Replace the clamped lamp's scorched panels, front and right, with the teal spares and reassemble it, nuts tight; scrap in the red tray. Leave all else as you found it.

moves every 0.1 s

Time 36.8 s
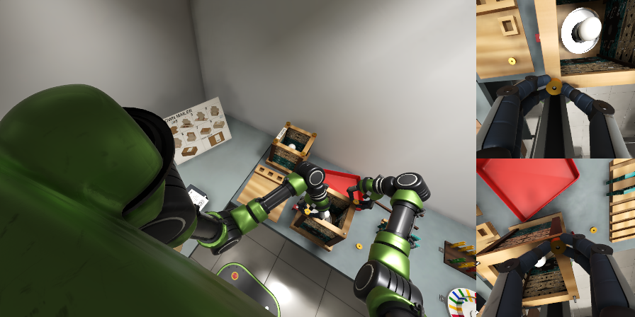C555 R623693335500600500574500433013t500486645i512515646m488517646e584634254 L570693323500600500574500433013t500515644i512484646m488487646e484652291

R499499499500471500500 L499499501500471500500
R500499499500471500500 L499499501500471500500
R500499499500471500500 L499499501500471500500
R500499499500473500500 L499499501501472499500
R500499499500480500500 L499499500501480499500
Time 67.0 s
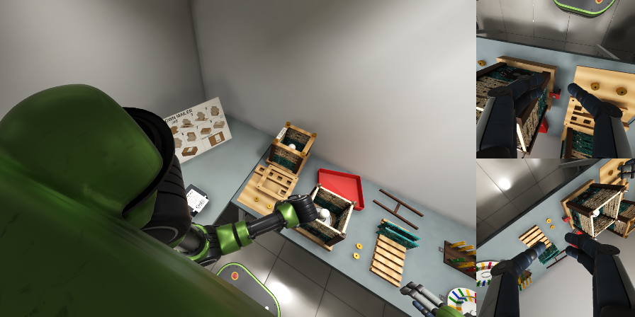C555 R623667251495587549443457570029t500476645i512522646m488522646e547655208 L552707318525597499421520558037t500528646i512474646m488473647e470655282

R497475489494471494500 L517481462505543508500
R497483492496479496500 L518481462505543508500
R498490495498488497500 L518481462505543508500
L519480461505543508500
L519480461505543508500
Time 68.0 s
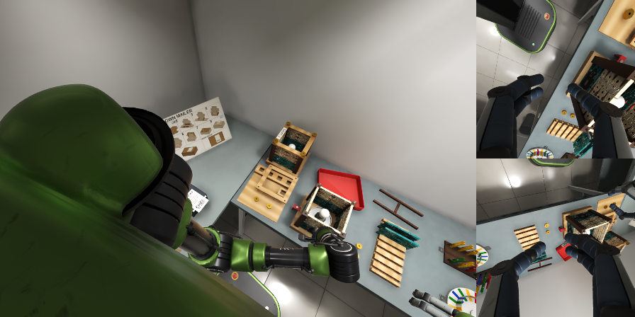C555 R623660247488590542422465552029t500476645i512522646m488522646e551655209 L568691287496600501530500595037t500528646i512474646m488473647e481654278

L516482465505540508500
L515484469505537507500
L511487476504529506500
L508491483503521504500
L504494490501513502500
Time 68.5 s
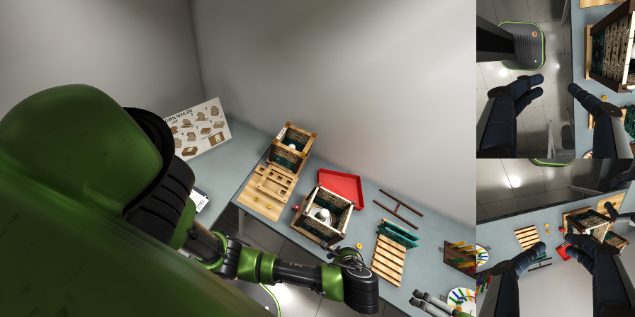C555 R623660247488590542422465552029t500476645i512522646m488522646e551655209 L574685275489599513571499570037t500528646i512474646m488473647e486652275

hold
hold
R498498500
hold
hold
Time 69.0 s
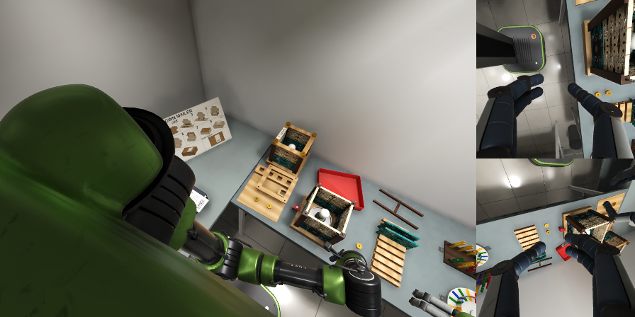C555 R623660247488590542422465552029t500476645i512522646m488522646e551655209 L575684274489599513575500566037t500528646i512474646m488473647e487652274

hold
hold
L498500500
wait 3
B502499502
B510497511
B523493526
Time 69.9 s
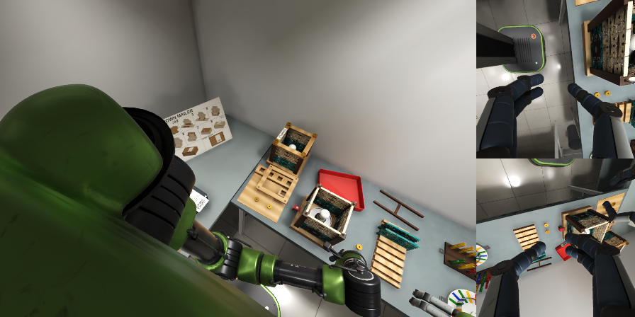C554 R623660248488590542422465552029t500476645i512522646m488522646e552655210 L575684275489599513575500566037t500528646i512474646m488473647e488652276

B536490541
R505503505499500501500 L504502505 B545487551
B549486555
R502501503 B547487554
B540489546
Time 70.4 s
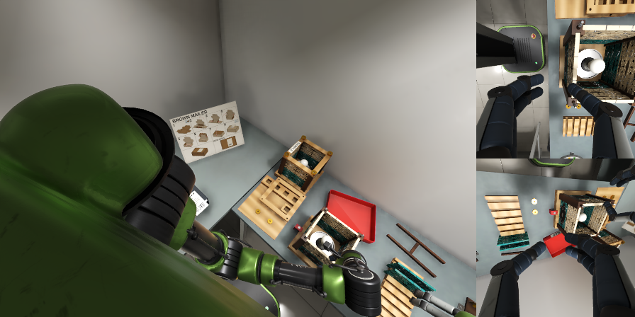C555 R622661247487590541423465552029t500476645i512522646m488522646e549655209 L574685274488598513575500566037t500528646i512474646m488473647e484652274

B528492534
B514496518
hold
hold
hold
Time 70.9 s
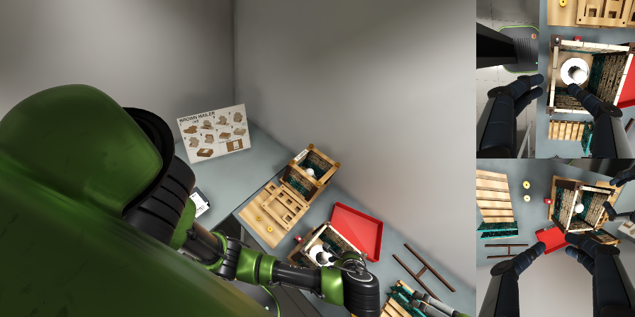C555 R622660247488590542422465552029t500476645i512522646m488522646e551655209 L574684273489599513575500566037t500528646i512474646m488473647e486652274

hold
hold
hold
hold
hold
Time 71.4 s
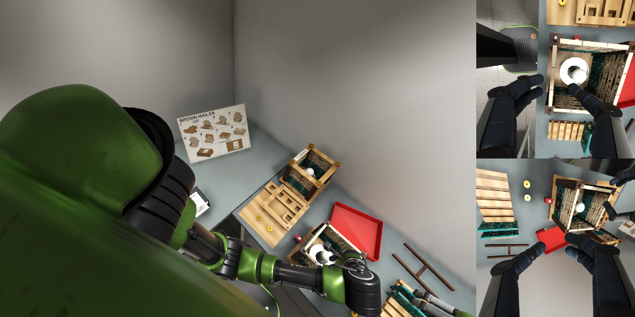C555 R622660247487590541423465553029t500476645i512522646m488522646e550655209 L574685274488599513575500566037t500528646i512474646m488473647e486652274

hold
hold
hold
hold
L499505500t500494500i500504501m500505500
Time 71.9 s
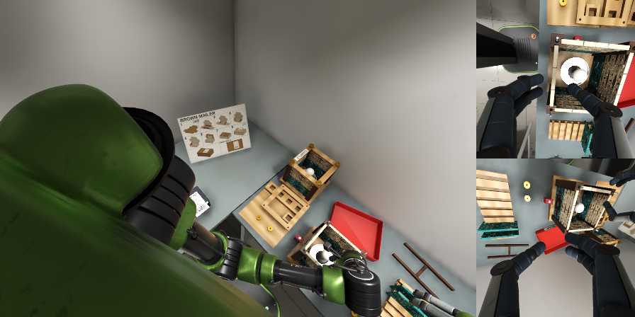C555 R623660247487590542422465552029t500476645i512522646m488522646e551655209 L575685274489599513575500566037t500528646i512474646m488473647e487652275

L497511499
L496520498t500494500i500505500m500505500
L495527497500499500500t500496500i500506500m500505500
L496531497t500496499i500503499m500502500
L497531498t500487495i500510497m500510497
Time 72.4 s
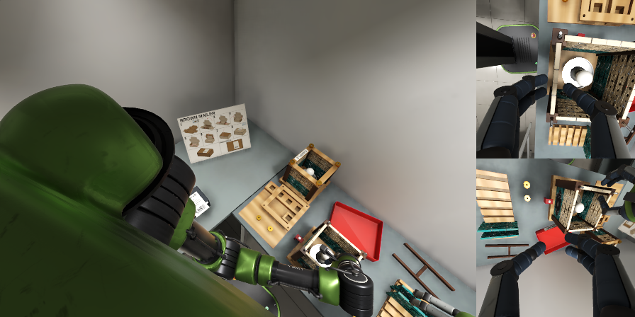C555 R623660247487590542422465552029t500476645i512522646m488522646e551655209 L574693273488598513575500566023t500520646i512480647m488480647e485653275

L498526499t500496499i500503499m500503499
L498520500t500490496i500509497m500508497
L498512500t500506503i500497502m500498502
Lm500497502
Lt500509503i500495502
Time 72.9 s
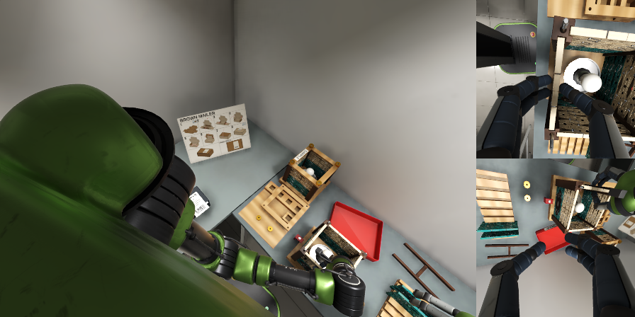C555 R623660247487590542422465552029t500476645i512522646m488522646e551655209 L573701273488598513575500566012t500514644i512485646m488485646e483653275

Lt500504501
Lt500501500
hold
Rt500504500i500496500m500496500 Lt500494500i500505500m500505500
hold
Lt500494500i500505500m500505500
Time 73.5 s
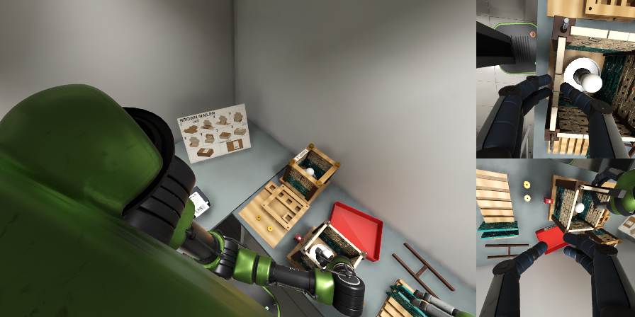C555 R623660247487590542422465552023t500479645i512519646m488519646e551655209 L573701273488598513575500566012t500515646i512486647m488486647e483653275

Rt500504499i500497499m500497499 Lt500494500i500506500m500506500
Rt500514494i500489496m500489496 Lt500494500i500505500m500505500
Rt500504499i500497499m500497499 Lt500496500i500506500m500506500
Rt500510496i500491497m500491497 L499500500t500492496i500506497m500506497
Rt500493504i500505503m500505503 Lt500477487i500517491m500518491
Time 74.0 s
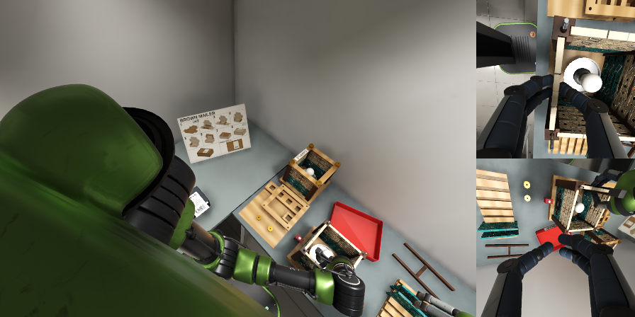C555 R623660247487590542422465552004t500490642i512511644m488511644e551655209 L574701273488598513575500566004t500511646i512490647m488490647e483653275

Lt500465475i500527484m500527484
Lt500463473i500530482m500530482
L499495500m500531481
L499489499t500465474i500530482
Ri500501500m500501500 L499478499
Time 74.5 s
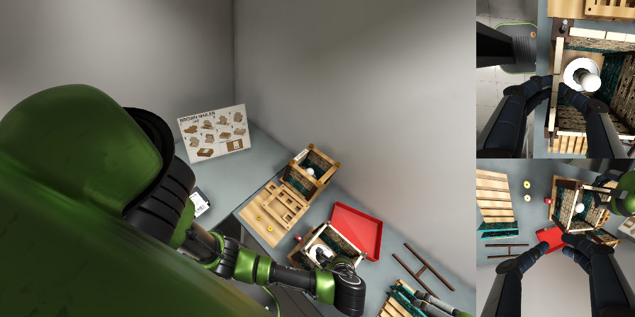C555 R623660247487590542422465552019t500481646i512517647m488517647e551655209 L574699273488598513575500566002t500509645i512490646m488490646e483653275

L499465500
L499455500
L498452500
R496500501499499499500 L498454501
R493502503498496499500 L498459502500499499500
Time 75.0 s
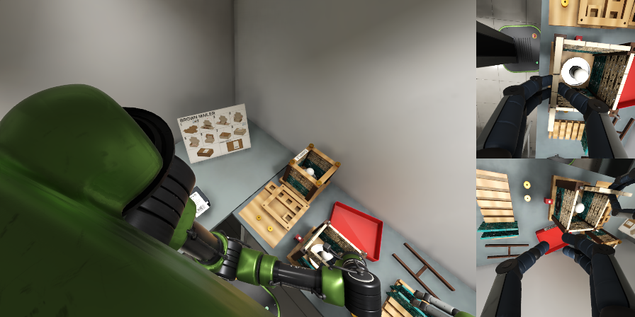C555 R622660248487590541422465552019t500481646i512518647m488518647e551655209 L574682273489599513575500567001t500509644i512490646m488490646e486652274

R486506507497490497500 L499463508498495497500
R477510512494483495500 L499467517496489493500
R466515518491476492500 L497472530493482488500
R457520524489469490500 L494477544490475484500
R450524528487464489500 L490483555487470481500
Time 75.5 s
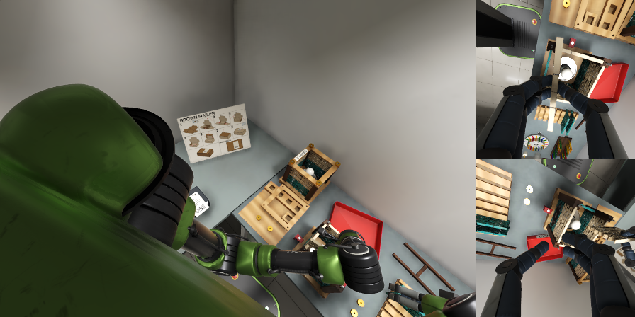C555 R611666254486595526407478529019t500481646i512518647m488518647e542655205 L573670284501600502558497581001t500509644i512490646m488490646e486652277

R447526529486461489500 L488487561485468480500
R446527529486460489500 L487491563485467479500
R446528528486460488500 L486493562485467479500
R446528528486460488500 L486494558487469481500t500466476i500531482
R447529527486460488500 L488495550488472483500
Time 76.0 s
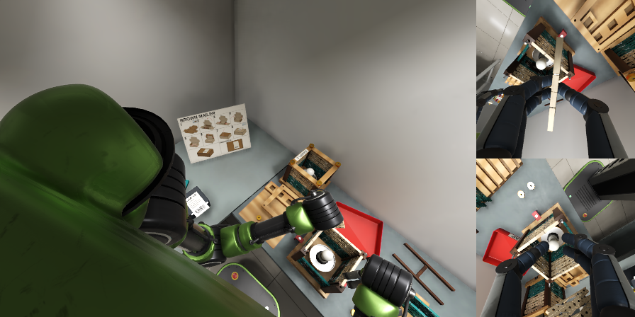C555 R589678265496600499403496476020t500481646i512518647m488518647e538653191 L569666309533594489515506599001t500509644i512490646m488490646e475654282

R450528526487462489500 L490496539491478487500
R455528523488464490500 L493498527494484491500
R465528518490470492500 L495498516496491495500
R476530512493478494500 L497499508
R486536506496487497500 L498499503500498499500
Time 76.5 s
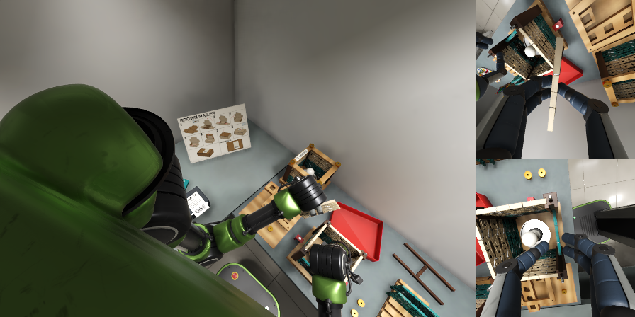C555 R575690273513598484423500436020t500481646i512518647m488518647e546653186 L567666318544589488498514599001t500509644i512490646m488490646e471655282

R493544502
R497551500
R499554499
R499551499
R499544499
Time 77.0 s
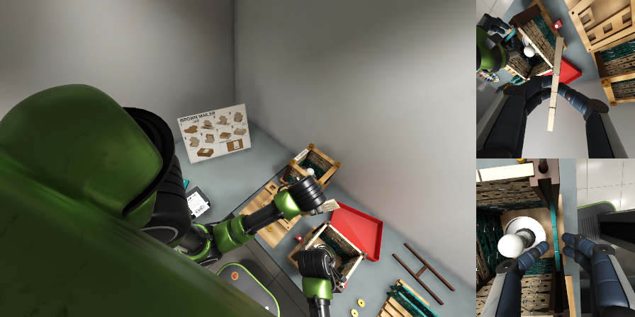C555 R574711274514598484425500434020t500481646i512518647m488518647e546652185 L567666319545589489498513599001t500509644i512490646m488490646e471655282

R499534499 L499499499
R499526499
R499518499
hold
hold
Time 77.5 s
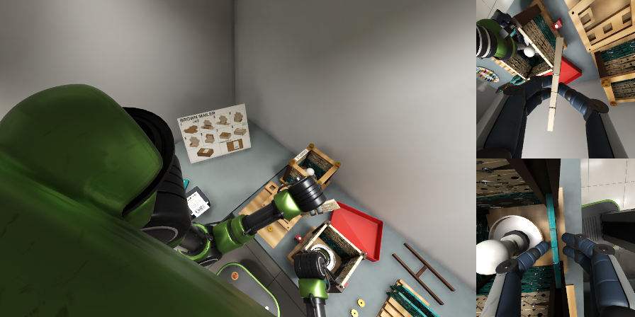C555 R574720273514598484425500434020t500481646i512518647m488518647e546652186 L567666318545589489498513599001t500509644i512490646m488490646e471655282

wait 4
L500499499
L500499498
hold
hold
Lt500466477i500531481m500532480
hold
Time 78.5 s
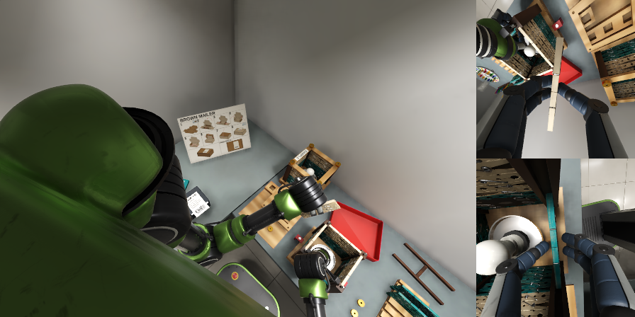C555 R574720273514598484425500434020t500481646i512518647m488518647e546652186 L568666318545589489498513599001t500509644i512490646m488490646e471655282

hold
Rt500506500i500494500m500494500
hold
Rt500506500i500494500m500494500
Rt500506500i500494500m500494500
Rt500506500i500494500m500494500
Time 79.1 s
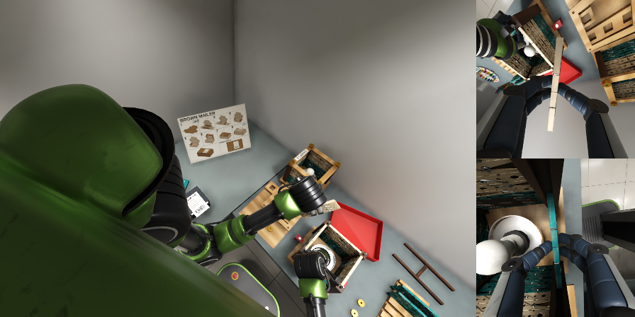C555 R574720273514598484425500434006t500488646i512511647m488511647e546652186 L568666318545589489498513599001t500509644i512490646m488490646e471655282

Rt500502499i500498499m500499499
Rt500515492i500488494m500488494
Rt500529481i500477487m500477487
Rt500537472i500469481m500469481
Rt500536474m500470482
R499496499t500535475
